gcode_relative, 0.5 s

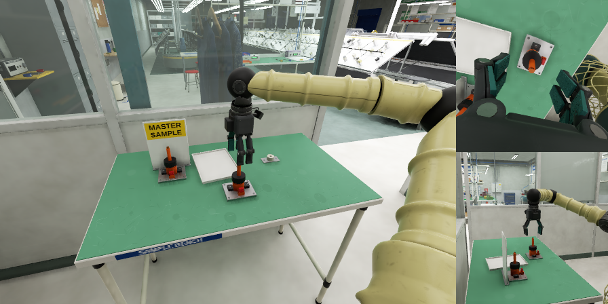R 602 -414 162, 1 0 -100, -96 28 -1, 81. Camera 125 -51 531, 71 -47 -52, -55 -83 0

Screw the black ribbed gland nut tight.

G91 G1 X-0.7 Y-0.2 Z53.7 A0.1 B-0.2 C0.0 S85.4
